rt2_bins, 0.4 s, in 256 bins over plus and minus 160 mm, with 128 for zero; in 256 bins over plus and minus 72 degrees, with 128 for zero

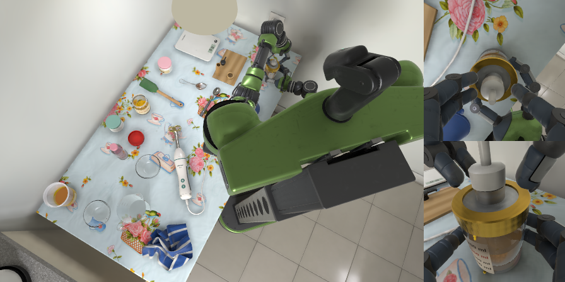R 536 -216 52, 92 16 -34, 17 -98 0, 64, tips 0 -40 145, 12 41 146, -12 40 146. L 544 -218 125, 0 0 -100, -33 -94 0, 42, tips 0 30 145, 12 -29 147, -12 -29 147. Base. Camera -118 350 1264, 28 -11 -95, -28 -96 3

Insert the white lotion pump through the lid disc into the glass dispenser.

0 128 128 128 128 128 128 155 128 128 128 128 128 128 128 128 128 129 134 150 127 128 128 170 128 128 128 128 128 128 128 128 128 128 128 128
